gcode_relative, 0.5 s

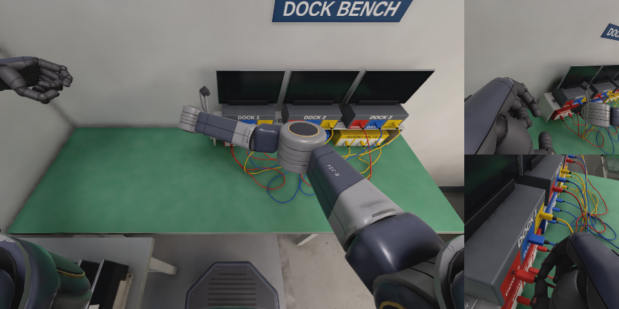R 617 4 947, 51 0 -86, -2 -100 -1, 0, tips 17 38 107, 19 53 109, 6 43 66, -9 40 59, -21 40 54. L 478 386 1227, -16 -82 -56, -98 19 0, 12, tips 18 -28 107, 17 -66 108, 6 -43 74, -10 -40 66, -21 -39 59. Base. Head 0 54. Camera 106 2 1495, 59 0 -81, 0 -100 0

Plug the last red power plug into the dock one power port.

T1 G91 G1 X9.9 Y0.5 Z0.4 A1.7 B-0.2 C-2.5 S0.1
T1 M100 (thumb) -0.1 1.2 -0.6
T1 M100 (middle) 0.0 1.1 -2.4
T1 M100 (ring) -0.9 1.0 -1.1
T1 M100 (little) -0.5 1.8 -3.1
T2 G91 G1 X-0.3 Y-0.1 Z0.1
M100 (base) -0.3 0.0 0.0
